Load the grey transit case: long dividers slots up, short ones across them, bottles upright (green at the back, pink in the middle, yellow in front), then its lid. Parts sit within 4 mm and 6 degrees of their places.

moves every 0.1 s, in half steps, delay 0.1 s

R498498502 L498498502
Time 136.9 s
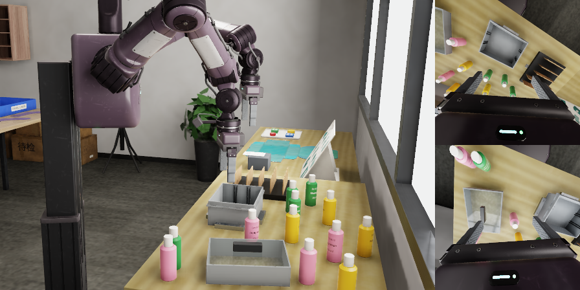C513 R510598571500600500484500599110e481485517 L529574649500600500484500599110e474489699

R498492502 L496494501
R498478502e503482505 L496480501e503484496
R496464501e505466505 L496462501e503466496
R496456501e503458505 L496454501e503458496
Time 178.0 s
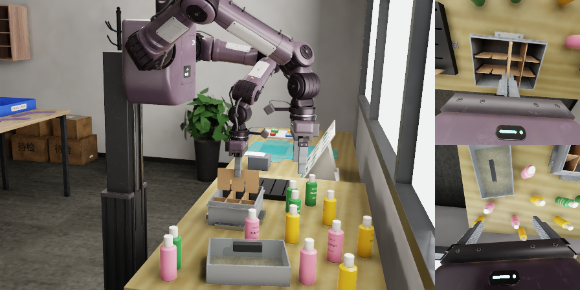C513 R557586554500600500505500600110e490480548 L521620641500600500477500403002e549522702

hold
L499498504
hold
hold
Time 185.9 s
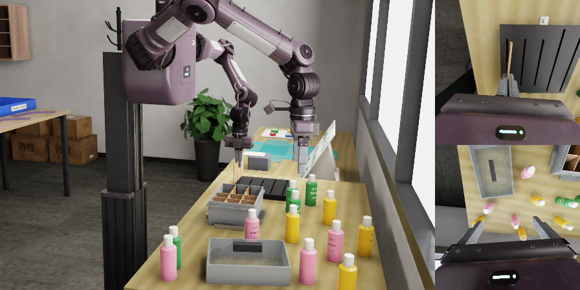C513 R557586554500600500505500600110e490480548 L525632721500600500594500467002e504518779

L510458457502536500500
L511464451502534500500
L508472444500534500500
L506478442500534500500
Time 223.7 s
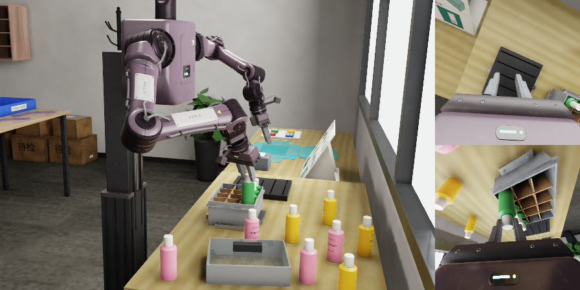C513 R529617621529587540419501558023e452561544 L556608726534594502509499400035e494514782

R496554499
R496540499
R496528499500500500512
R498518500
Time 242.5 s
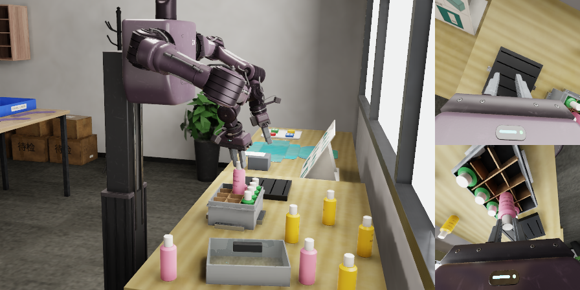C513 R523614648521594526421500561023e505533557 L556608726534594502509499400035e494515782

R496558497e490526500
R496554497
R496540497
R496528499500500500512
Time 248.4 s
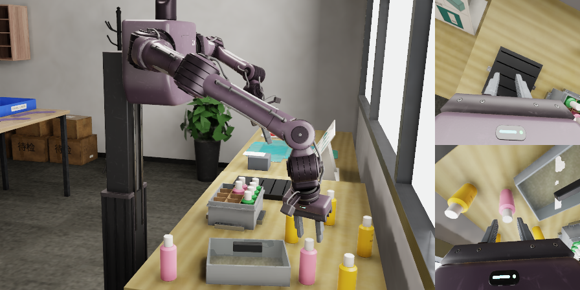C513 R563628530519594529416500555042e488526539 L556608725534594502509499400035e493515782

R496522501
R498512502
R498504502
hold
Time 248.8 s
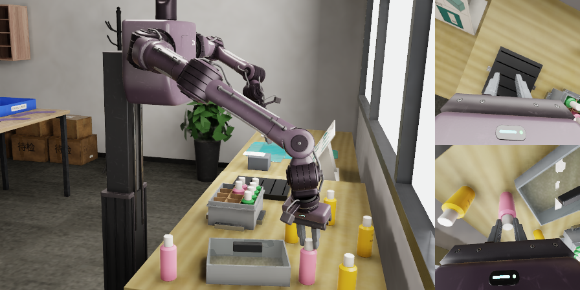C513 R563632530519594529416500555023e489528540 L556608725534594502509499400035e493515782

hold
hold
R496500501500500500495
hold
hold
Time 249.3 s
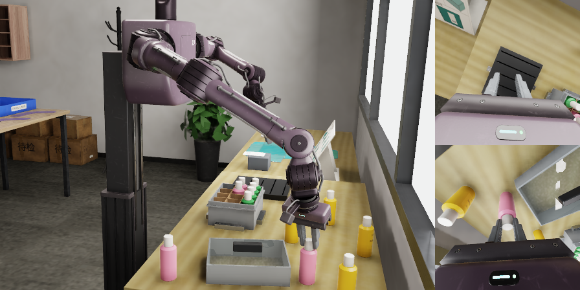C513 R563632530519594529416500555023e489528540 L556608725534594502509499400035e493515782

R496480501500498500500
R495458503500494500500e497470493
R494428509500488500500
R489408518500484500500
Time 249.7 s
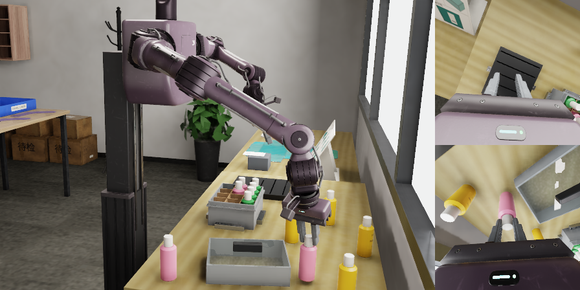C513 R563626530518594529415500552023e487522537 L556608725534594502509499400035e493514782

R480402531500482500500
R476408546500480500500
R467420561500478500500
R463434575502480500500
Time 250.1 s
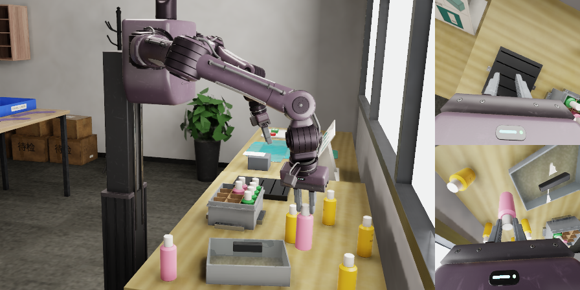C513 R559608537514594531409500541023e481513533 L556608725534594502509499400035e493514782

R457452584502480500500e470476489
R454468591502480500500
R453480595500480500500
R451490595500480500500
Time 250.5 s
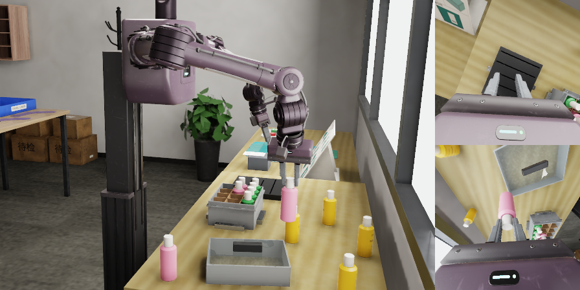C513 R549596557509594533403500524023e471508529 L556608725534594502509499400035e493514782

R451494595502480500500
R451498595502480500500
R451498595500480500500
R453498595500480500500e519498507
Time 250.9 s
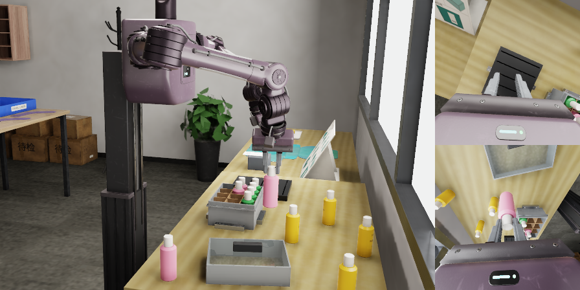C513 R540596576504594534401500511023e470509529 L556608725534594502509499400035e494514782

R451498595502480500500e525496510
R451496593502480500500e530498513
R451498593500480500500e540500517
R451500593500480500500e546504518
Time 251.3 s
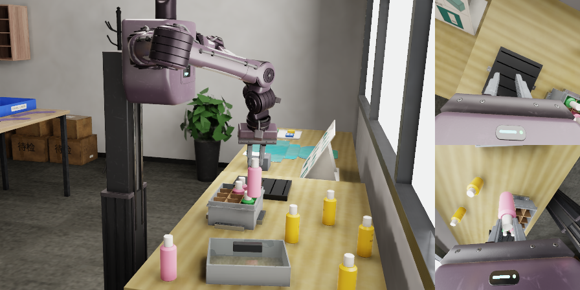C513 R530596597499594534400500496023e474508530 L556608725534594502509499400035e493514782

R452500591500480500500e551502521
R455506585502482500500e552504525
R464528567502482500500
R474550544500484500500
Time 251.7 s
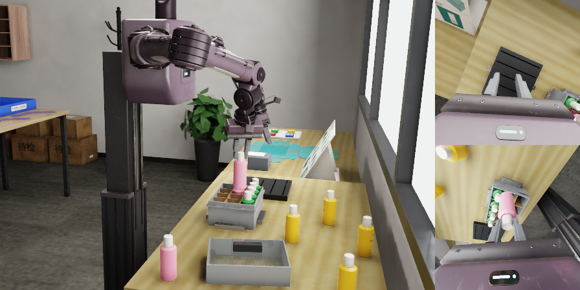C513 R520596618494594534402500481023e485509535 L556608726534594502509499400035e494514782

R484550522500488500500
R493538505500492500500
R496520497
hold
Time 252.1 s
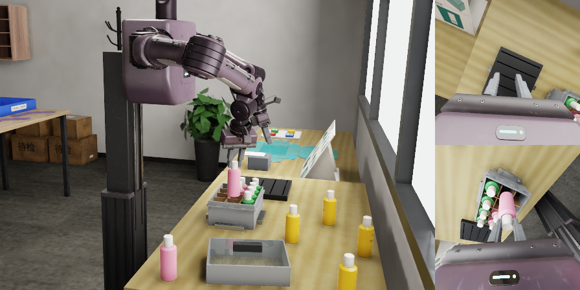C513 R516607625490594533404500471023e492514540 L556608726534594502509499400035e493515782

hold
hold
hold
hold
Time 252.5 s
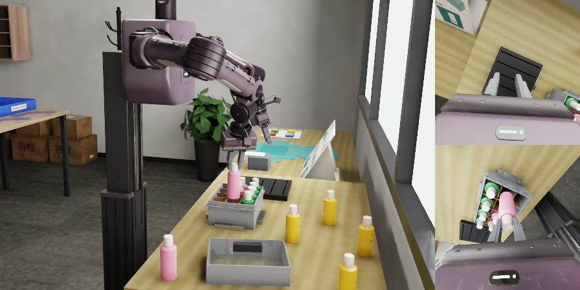C513 R516608624490594533404500471023e492515540 L556608726534594502509499400035e493515782

R499498496
hold
hold
hold
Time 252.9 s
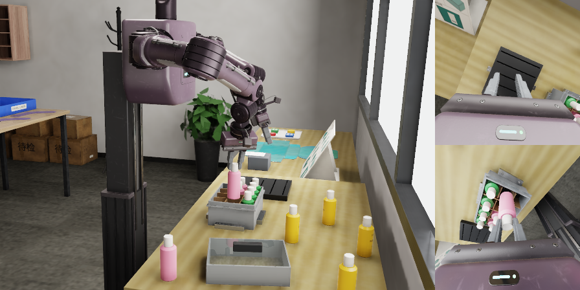C513 R517608624490594533404500471023e492515540 L556608726534594502509499400035e493515782

R494504497500500498500
R494514497
R494522499
R496528499
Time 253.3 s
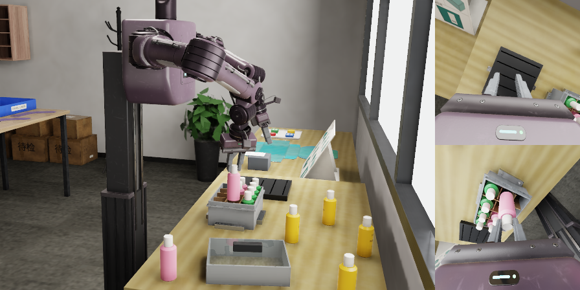C513 R516610624490594533404500471023e491516540 L556608726534594502509499400035e493515782

R498542498
R496556497
R498560498e510528512
R496556497e510524512
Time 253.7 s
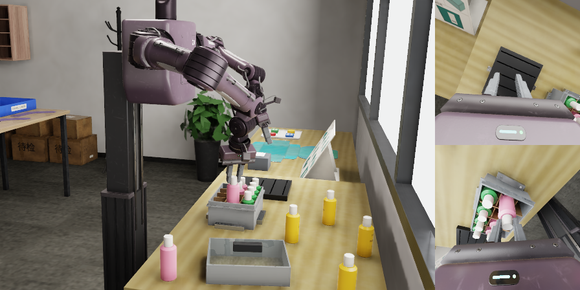C513 R516621624490594533404500471023e493521541 L556608726534594502509499400035e493515782

R498542500e507522509
R496528499500500498512e505512507
R498518500e503508505
R498510498e503506505
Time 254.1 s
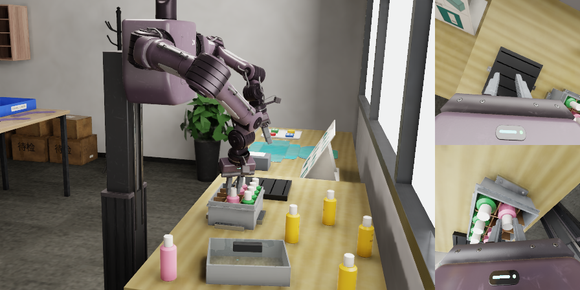C513 R516630624491594533404501471023e494525543 L556608726534594502509499400035e493515782

R498504498
hold
hold
hold
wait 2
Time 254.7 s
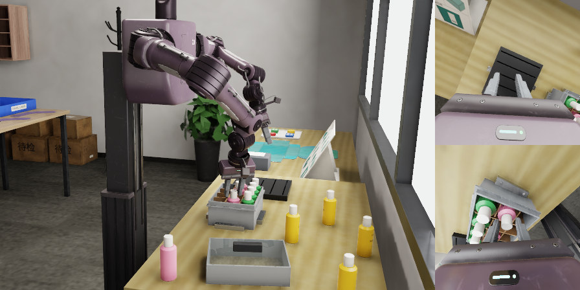C513 R516631624491594533404501471035e494526544 L556608726534594502509499400035e493515782

R496480499
R497462495500500500507
R489456482498498500500
R480458464494494499500
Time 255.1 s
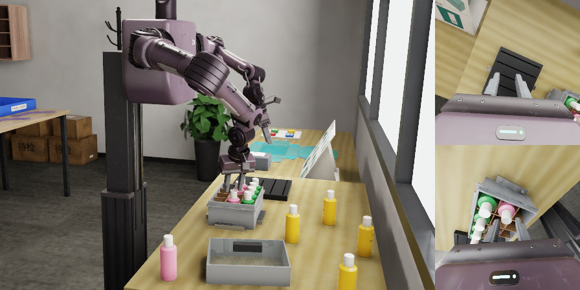C513 R516625623491594532404501471035e494524543 L556608726534594502509499400035e493515782

R466470437490492496500
R456484413487490496500
R452494402485490495500e432474458
R451500400487488494500e427474465
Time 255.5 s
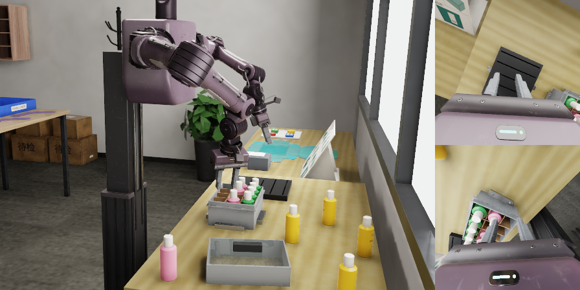C513 R508620608492597524407501464042e484518535 L556608726534594502509499400035e493515782

R450502402487488494500e416486469
R452500404485490493500e400502470
R450500402485490495500e394504477
R450500402485490495500
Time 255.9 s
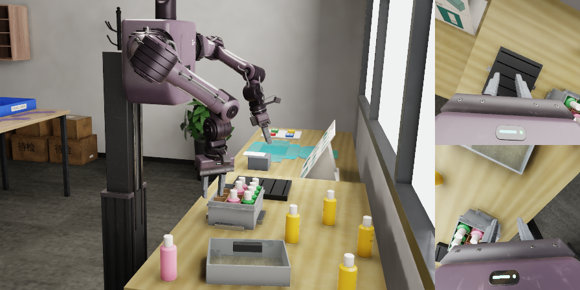C513 R498620586495599513410501457042e463515527 L556608725534594502509499400035e493515782

R454500405487488494500
R454500403487488492500
R452502402485490491500
R452502402485490491500
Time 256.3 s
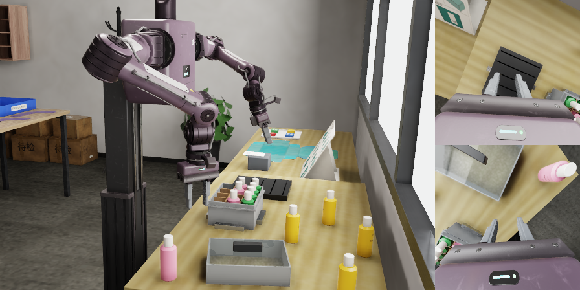C513 R487620564500600503414501449042e436515526 L556608725534594502509499400035e494514782

R454500403487488492500
R454502405487488492500
R455504407487490492500
R460506416487490492500
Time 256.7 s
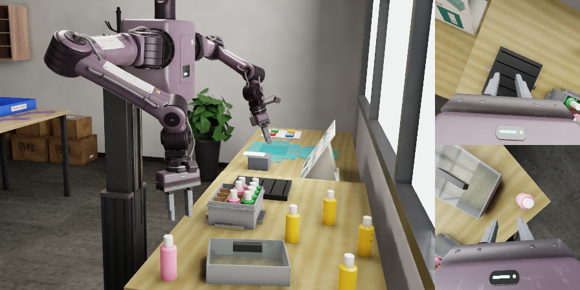C513 R476621540507599492419501441042e408512537 L556608725534594502509499400035e494514782

R470510438491492494500
R482510462494496497500
R491506484496498497500
hold
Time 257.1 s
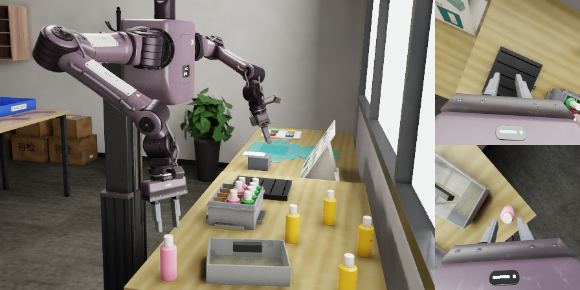C513 R471623530511599488422501438042e403510540 L556608725534594502509499400035e494514782

hold
hold
hold
R498500500
R500506500
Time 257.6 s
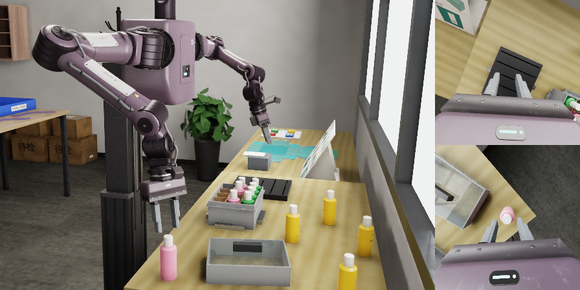C513 R471623530511599487422501438042e402510540 L556608725534594502509499400035e494514782

R501518504500500502500e516508491
R499528504e520510487
R500532500e525504484
R498530502500500500478e527498484
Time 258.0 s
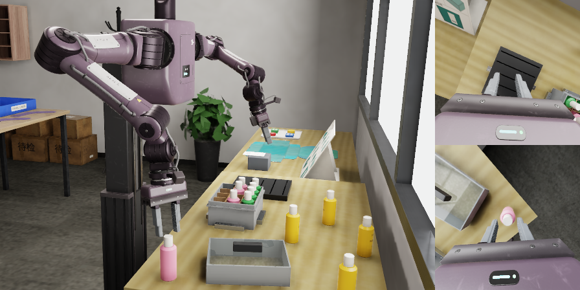C513 R472627531510599487422500438042e405512538 L556608725534594502509499400035e494514782

R498524502e525496482
R498514502e516498489
Re509498497
hold
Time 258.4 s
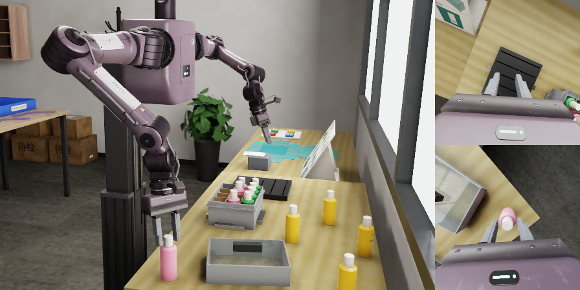C513 R472632531510599487422500438039e410511535 L556608725534594502509499400035e494514782

hold
R500498500500500500495
hold
hold
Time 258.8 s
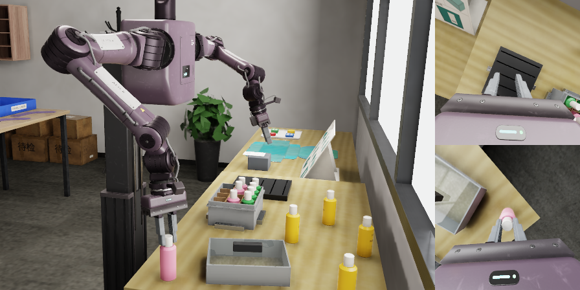C513 R472633531510599487422500438023e410511535 L556608725534594502509499400035e494515782

hold
R498498502
hold
R497498504
R497498506
hold
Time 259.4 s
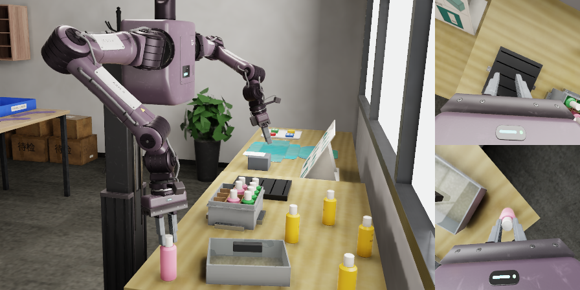C513 R472632531510599487422500438023e410511535 L556608725534594502509499400035e494515782

hold
hold
R500480500
R502456502
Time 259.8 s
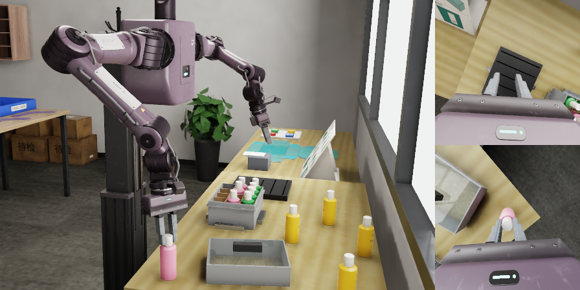C513 R471632531510599487422500438023e410511535 L556608725534594502509499400035e494515782

R507432507
R514412511e467492525
R529406517498498500500e482504511
R545410524
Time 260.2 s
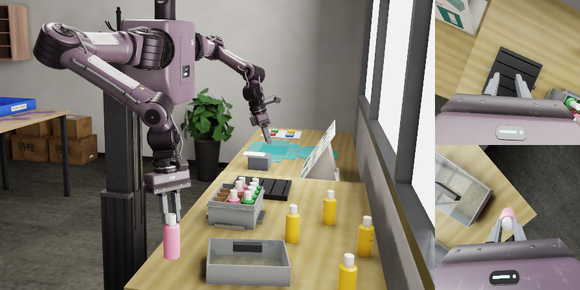C513 R474616532510599487422500438023e404509540 L556608725534594502509499400035e494515782

R560422531
R570434541502498500500
R577450550
R577462556
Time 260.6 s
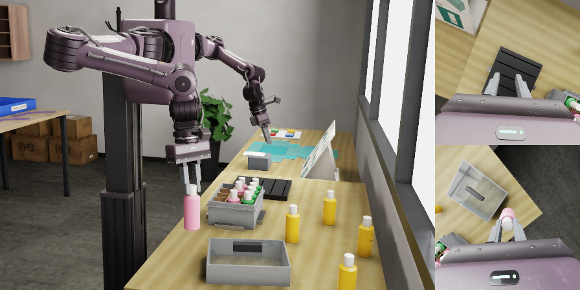C513 R489599540510599487423500437023e410511535 L556608725534594502509499400035e494514782

R576474564
R575482572
R570490577
R565496582500498498500e631500493
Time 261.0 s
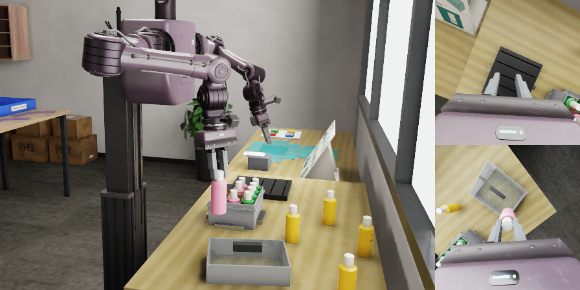C513 R506594555510599487423500437023e435513526 L556608725534594502509499400035e494515782

R558498587e633488505
R551498590e633478519
R540498596500498500500e630466533
R533498601e628454547
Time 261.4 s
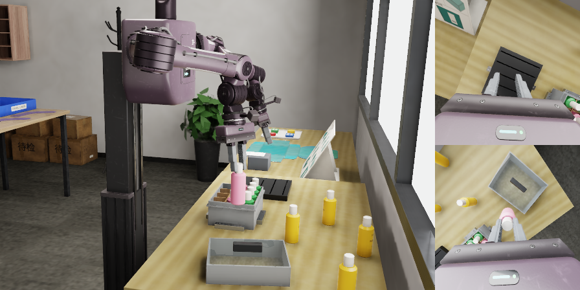C513 R519594574511599487423500436023e464511527 L556608725534594502509499400035e494514782

R525498602e621446562
R514498604e612440577
R506498605e602438591
R500498604e589452597
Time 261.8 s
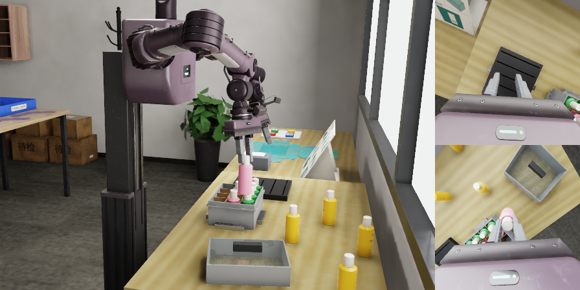C513 R524594597511599487424500435023e491499541 L556608725534594502509499400035e494514782

R492498604500498500500e578466601
R486498603e566472601
R480504600e556492599
R478514594502498500500e547514591
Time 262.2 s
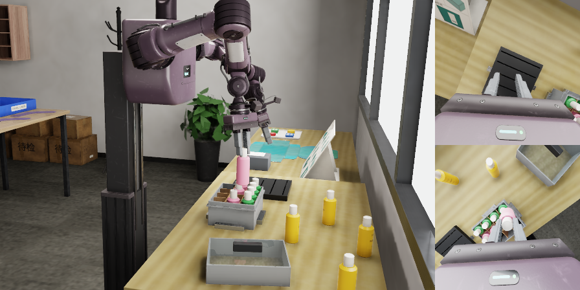C513 R523595621511599487424499435023e509490564 L556608726534594502509499400035e493515782

R479538572
R485558548
R492556523
R495540505
